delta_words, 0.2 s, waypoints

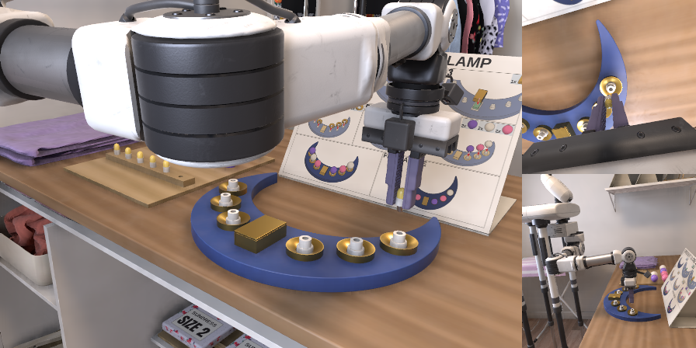R 194 239 578, 0 100 0, 77 0 -63, 12. Base. Camera 337, 0 34 94, 100 -1 0

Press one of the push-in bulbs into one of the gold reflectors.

R right 3 down 20 near 2 tipaway 0 close 12 B500500500
